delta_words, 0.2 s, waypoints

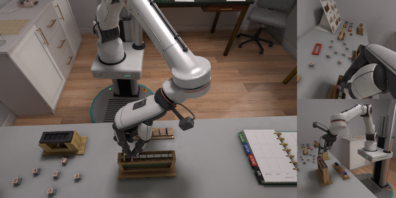R -54 492 191, -9 94 -34, -99 -6 10, 0, tips 21 56 177, 23 76 179, 8 62 105, -14 57 94, -30 55 84. Camera 657, 0 78 63, 100 0 0

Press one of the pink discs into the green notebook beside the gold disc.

R down 2 tipaway 0t501508498i501492497m500500497r500501497l500501498
